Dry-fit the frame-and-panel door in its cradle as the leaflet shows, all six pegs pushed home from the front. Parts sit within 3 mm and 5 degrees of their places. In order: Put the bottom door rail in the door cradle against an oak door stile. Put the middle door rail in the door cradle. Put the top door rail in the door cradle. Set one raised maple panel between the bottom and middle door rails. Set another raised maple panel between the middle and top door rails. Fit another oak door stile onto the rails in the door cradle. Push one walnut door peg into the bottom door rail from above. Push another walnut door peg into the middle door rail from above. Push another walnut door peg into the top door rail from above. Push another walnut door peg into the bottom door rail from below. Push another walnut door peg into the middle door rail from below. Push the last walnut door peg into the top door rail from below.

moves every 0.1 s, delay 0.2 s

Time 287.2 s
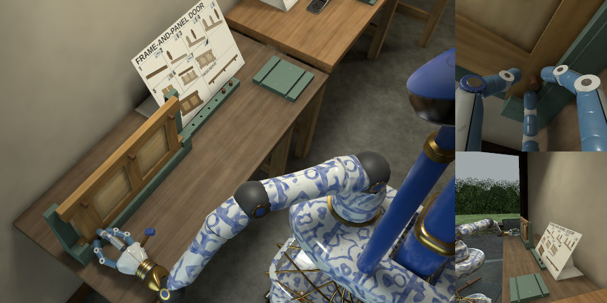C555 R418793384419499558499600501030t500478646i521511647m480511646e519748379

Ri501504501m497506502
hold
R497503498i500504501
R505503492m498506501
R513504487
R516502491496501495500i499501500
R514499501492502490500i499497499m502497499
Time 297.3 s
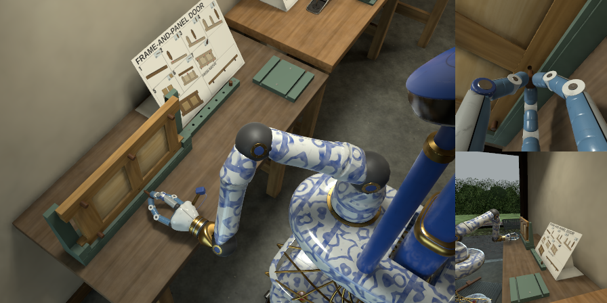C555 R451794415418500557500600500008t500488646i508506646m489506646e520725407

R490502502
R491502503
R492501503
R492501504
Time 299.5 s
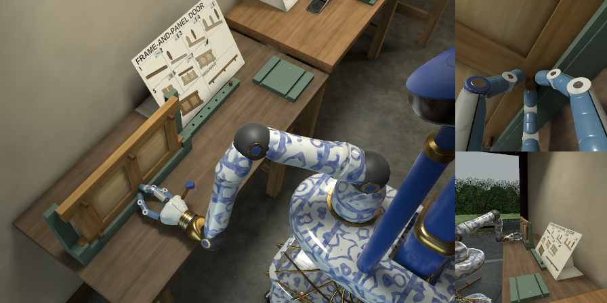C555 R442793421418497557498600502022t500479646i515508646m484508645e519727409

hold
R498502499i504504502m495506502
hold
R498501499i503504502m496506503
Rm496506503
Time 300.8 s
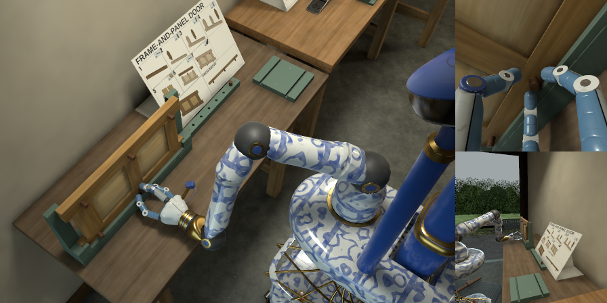C555 R443793420418497557498600502031t500478646i521512647m479512647e519727409

R517501491497502494500i499500499m500503500
R515497501493505489500i499498499m503496499
R517494511491506486500i499497499
R522492518491506484500m503495498
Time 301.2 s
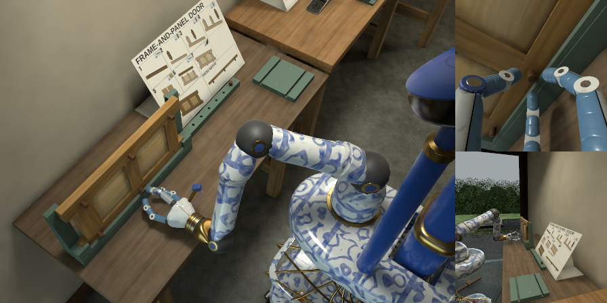C555 R450792418420507559506600497033t500478646i520513647m478516648e521721410

R526490526491506483500m501498499
R529489532490506483500
R531488538490506484500
R531488542490506484500
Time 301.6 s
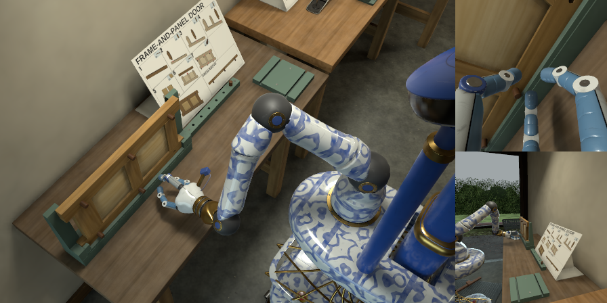C555 R461789429429533563528594482029t500478646i519511647m481511647e533704419

R529489545491506484500
R528490546491505484500
R525491548491504484500
R523492550491504485500
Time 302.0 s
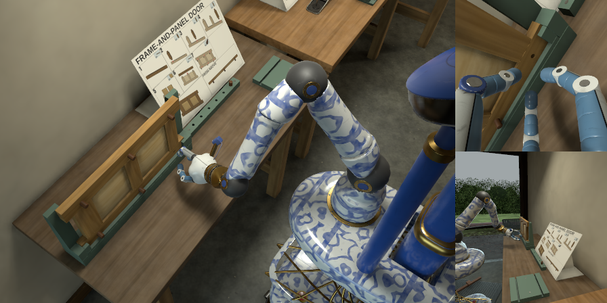C555 R475785449444556562547582468029t500478646i519511647m481511647e553688426

R520494552491504486500
R518496553491503487500
R517499553490502488500
R516502553490501488500e517506537
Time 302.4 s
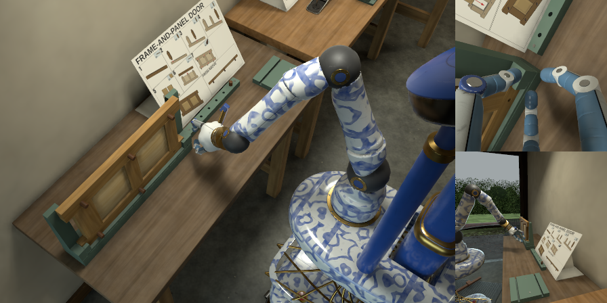C555 R484782471460573555560566456029t500478646i519511647m481511647e567681429

R515503553490500489500e514513548
R515504554490500490500
R514505554490499490500
R514507553490498490500
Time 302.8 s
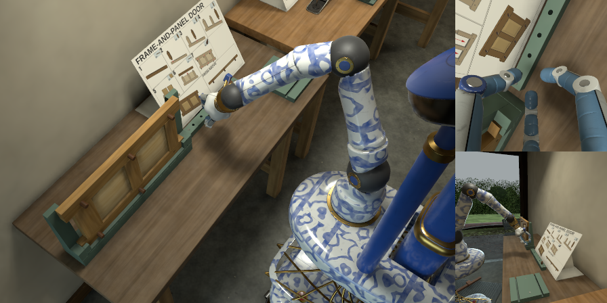C555 R491782494473586544569549446029t500478646i519511647m481511647e573683441

R515508553489498490500
R516508553488498491500
R516509552487497491500
R516509549487496491500
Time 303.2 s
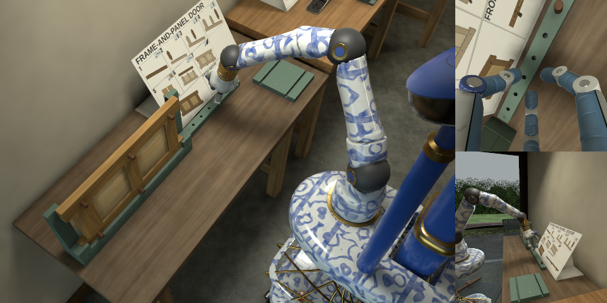C555 R498785518485595528576530442029t500478646i519511647m481511647e575694460

R515510540486495491500
R513514526486495491500
R509517509488495492500
R505515497491496493500
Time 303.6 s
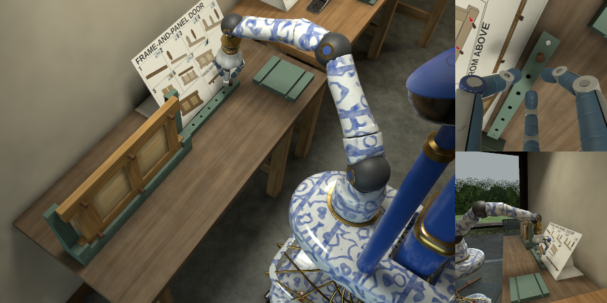C555 R504789536496600506582507443029t500478646i519511647m481511647e571713475

R503510490495497496500
R502509486498497497500
hold
hold
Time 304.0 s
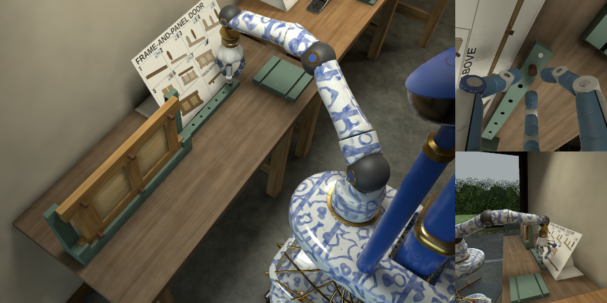C555 R505791538500600499583499444029t500478646i519511647m481511647e566721477

R502516485499497499500
R503523485t500502500i497498500m502498500
R503526486499498499500t500504500i495497500m504497500
R502524487t500504500
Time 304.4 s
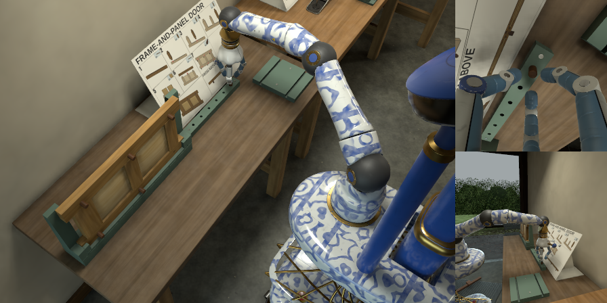C555 R505794538500600499583500444028t500478646i519511647m481511647e567721478

R502516488t500504500i495497500m505498500
Rt500504500i495497500m505498500
Rt500504500i495497500m505498500
R501506487t500504501i495497500m505497500
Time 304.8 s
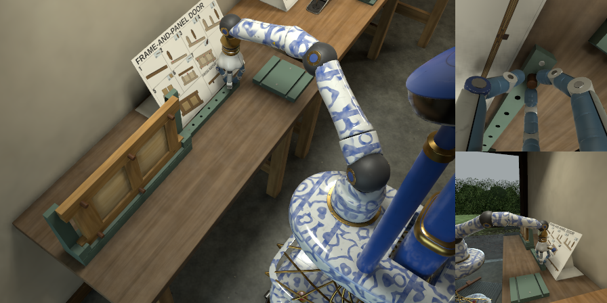C555 R506798538500600500583500444016t500483646i513507647m486508647e567722479

Rt500504500i494497499m505497499
Rt500504498i493496496m506496497
Rt500511493i483491489m516491490
Rt500518488i475486480m524486481
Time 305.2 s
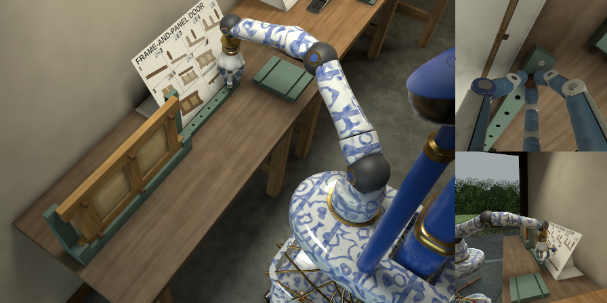C555 R506798538500600500583500444011t500486647i510506648m488507648e568722479

R501505487t500520488i474485480m526485480
R501497487t500519489i475486481
R501489487
R501488487502499500500
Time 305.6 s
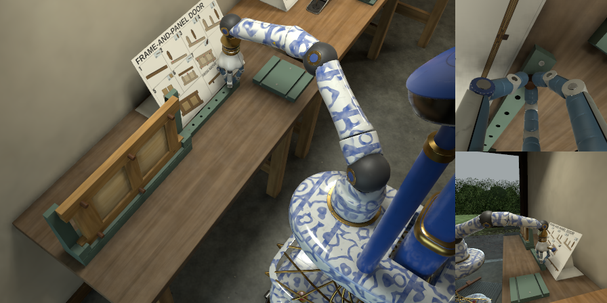C555 R506797538500600500583500444008t500487646i509505646m489506646e568721478

R499490487506500502500
R496489483511502504500
R492490475515503506500
R489490465517503507500
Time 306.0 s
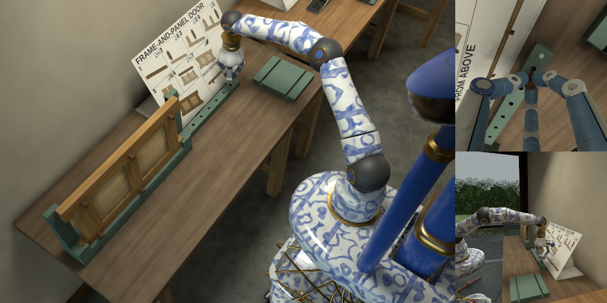C555 R505791536496600509582508443008t500487646i509505646m489506646e572713475

R487489458517503508500
R486492450516503509500
R486494445515503509500
R487497443514502509500
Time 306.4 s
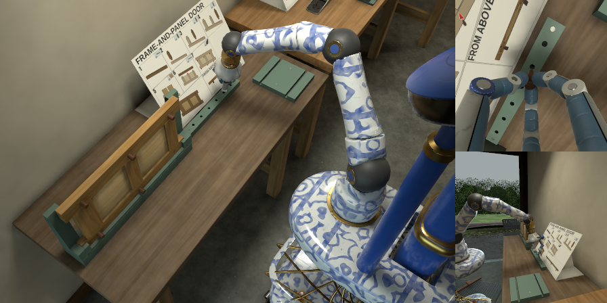C555 R500787520486593533577532444008t500487646i509505646m489506646e575694459

R488499442513501509500
R490502442511501509500
R491504442511500510500
R492507443511499511500
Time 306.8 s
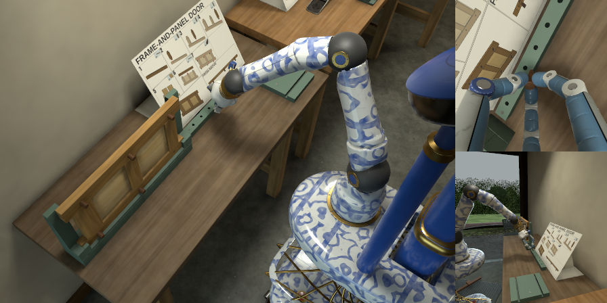C555 R495785498474582551569553451008t500487646i509505646m489506646e571683439

R493509443510499512500
R493512446509498514500e492504502
R492512449509496515500
R490512455509495516500
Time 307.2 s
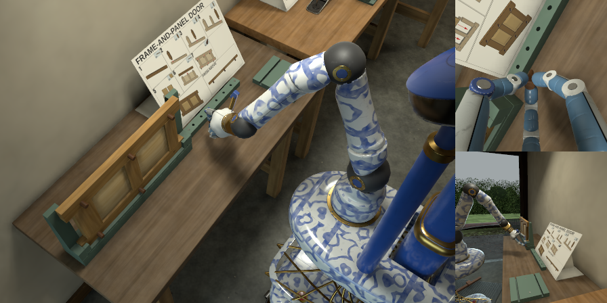C555 R492787476459567562559572463008t500487646i509505646m489506646e567682430

R488512459508495517500
R486512465507494517500
R486511470507494517500
R486510475508494517500
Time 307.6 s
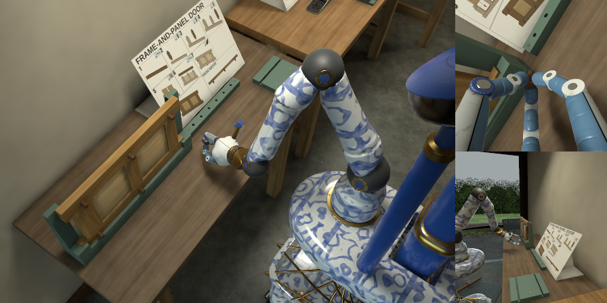C555 R487790459440547565543587476008t500487646i509505646m489506646e553690432

R485510479508494517500
R483509485507494517500
R483508491508494517500
R483507496508494516500
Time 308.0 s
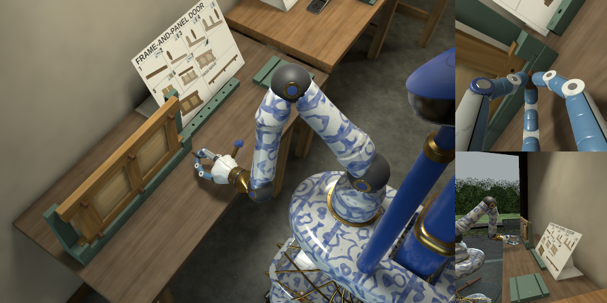C555 R481793450426525562522597488008t500487646i509505646m489506646e537704434

R484506500507495514500
R487504503506496511500
R491503504505497508500
R494502502503499505500
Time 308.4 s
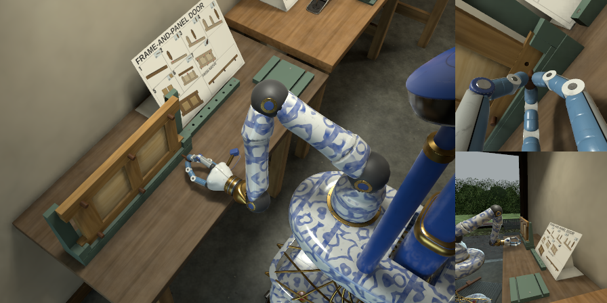C555 R475794449419504558503600498008t500487646i509505646m489506646e528718435

hold
R499501499
hold
Ri476488482m525484480
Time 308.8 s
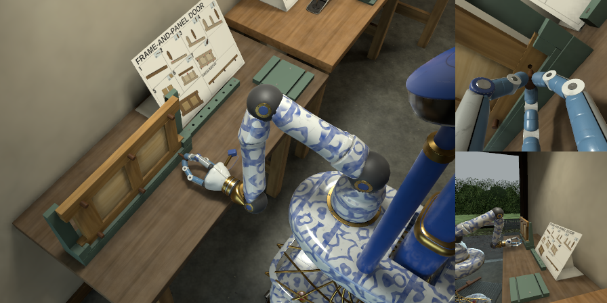C555 R473794450418499557499600501008t500487646i509505646m489506646e527720436

hold
R498502498
hold
hold
hold
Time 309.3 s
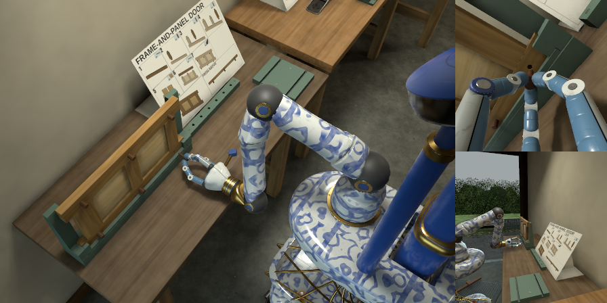C555 R473794450418499557499600501008t500487646i509505646m489506646e527721436

R497500501501497500500
R495499504501496501500
R494500505501497501500
R493501504e513494522
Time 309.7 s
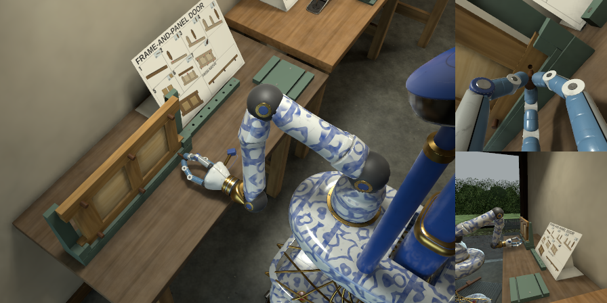C555 R472794451416498555498600501008t500487646i509505646m489506646e527720436

R492501503e514495525
R492501503e514495524
R491501504e515495525
R490501505e515496525
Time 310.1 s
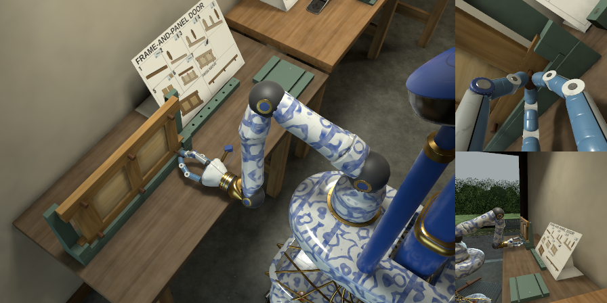C555 R469794453416497554498600502008t500487646i509505646m489506646e528721440

R491501505e515496524
R493501503e515496523
hold
hold
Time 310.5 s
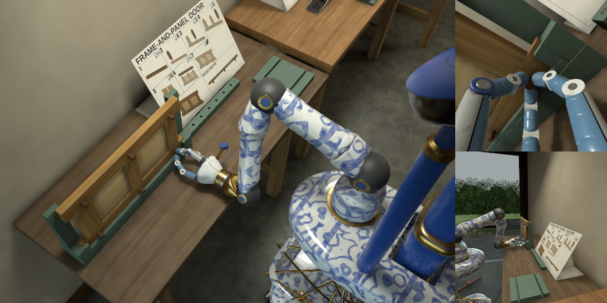C555 R466794455416497554498600502008t500487646i509505646m489506646e530722444

hold
Rt500510495i487493492m514492491
Rt500499500i499500500m501500500
Ri501500500m499500500
Rt500499500i501501500m499501500
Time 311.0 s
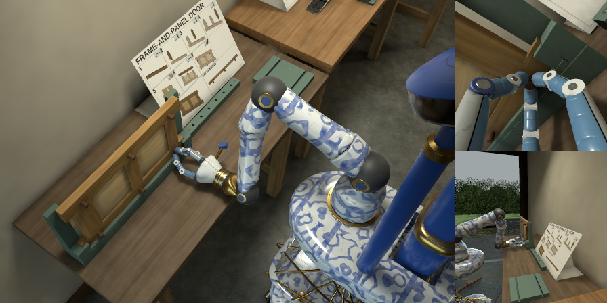C555 R466794455416497554498600502008t500487646i509505646m489506646e530722444

Rt500499500i502501500m499501500
Rt500498500m498502500
Rt500492500i509505500m493505500
Ri510506500m492506500
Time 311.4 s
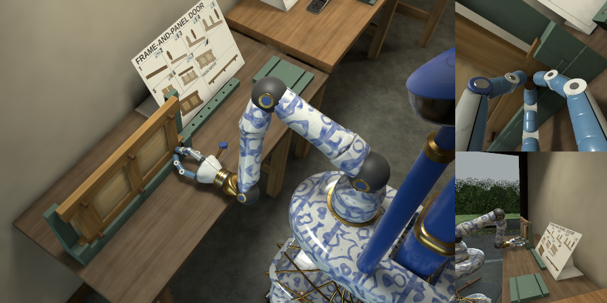C555 R466794455416497554498600502013t500485646i511506646m487507646e530722444

Rt500496501i511507500m492506501
Rm493506501
Ri507506501
Ri506506502m495506502
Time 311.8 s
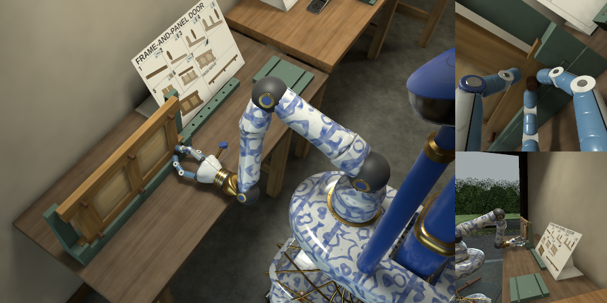C555 R466793455416497554498600502026t500478647i518509645m482509645e530722444

R498502499i505506502
Ri505507503
R498501499i504507503m496506503
hold
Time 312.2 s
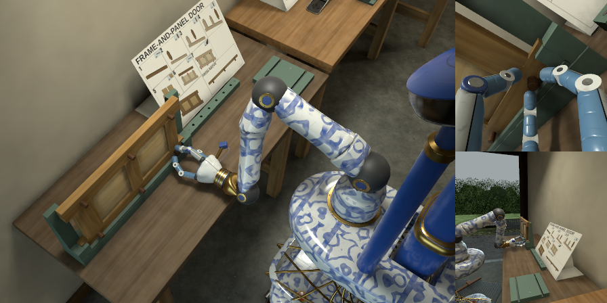C555 R466793455416497554498600502029t500478647i520510645m480510645e530721444

R498502499i503506503
Rm498505502
Rm498504502
Ri502505503m499504502
Ri502505502
R502503496i501505502m499504501
R510503491
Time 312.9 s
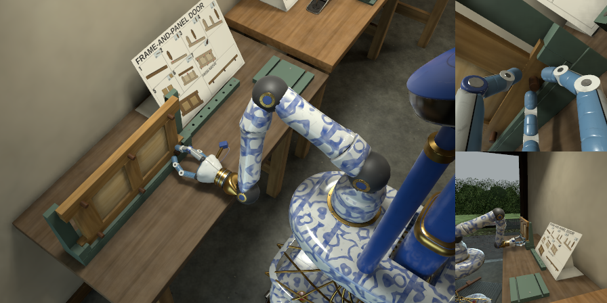C555 R466792455416497554498600502030t500478647i521511647m479512647e531721444

R515500487498500497500t500495500i505506501m496506500
R514494487495500493500t500494500i506504500m496502499
R511484489493500489500i503499498m497499498
R508474490492501487500i500497498
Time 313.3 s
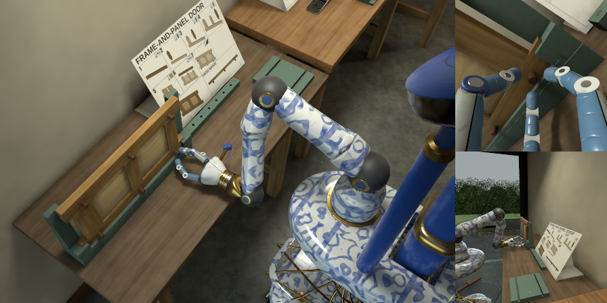C555 R471792452416501554501600500038t500476647i523517649m477516648e532717444

R507467491491501485500
R506464491490501485500m500499500
R507465490490501485500
R506469489490500485500
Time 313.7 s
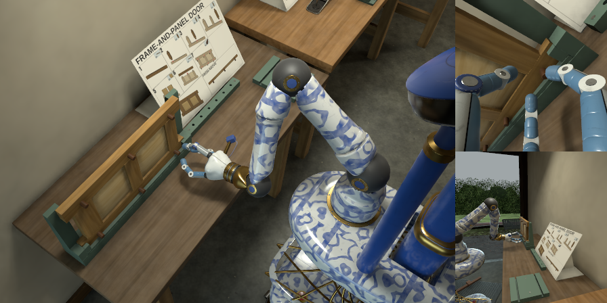C555 R475781449419524553521597488041t500472647i525514647m475515646e552693437

R506473490489500485500
R506477491489501485500
R507481490489501486500
R508485491490500487500
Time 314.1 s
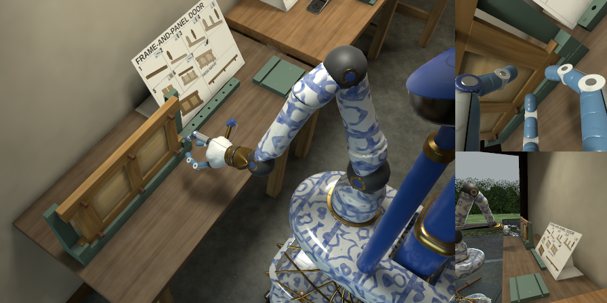C555 R480769446427548549541588474041t500472647i525514647m476514646e576677420

R507488492491499489500
R503494493492499492500
R500499494494499495500
hold
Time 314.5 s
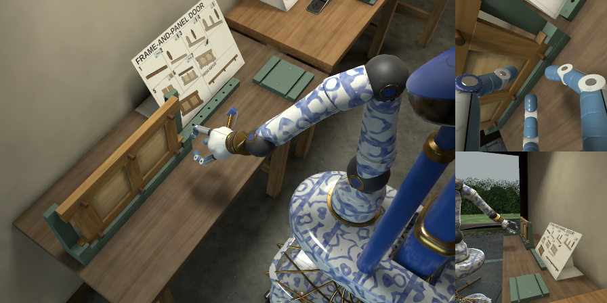C555 R484764443436565542554576465041t500472647i525514647m476514646e586674410

hold
hold
hold
hold
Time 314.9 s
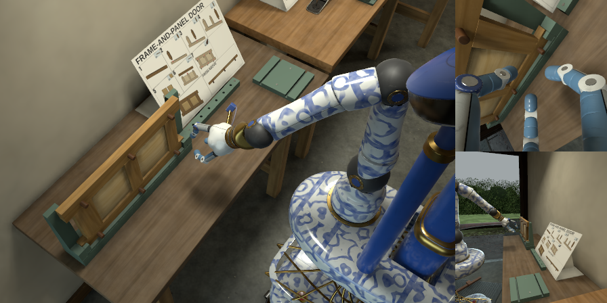C555 R485762442438569538557572461041t500472647i525514647m476514646e589673408

hold
R499507498
hold
hold
hold
